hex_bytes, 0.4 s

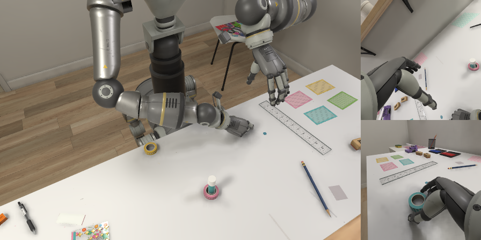R 188 699 653, 29 76 57, 89 0 -46, 42, tips 13 2 104, 13 76 106, 5 37 62, -8 34 55, -18 33 50. L 186 428 517, 0 100 0, -47 0 88, 81, tips 13 10 103, 18 -89 104, 3 -90 105, -11 -90 102, -24 -88 86. Camera 711, -4 71 70, 100 6 0

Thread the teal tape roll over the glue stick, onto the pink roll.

7F780080B8008008008517FA82F8047F47EC809800800800800800800800800800800800800800800800000800800800800800800800800800800800800800800800
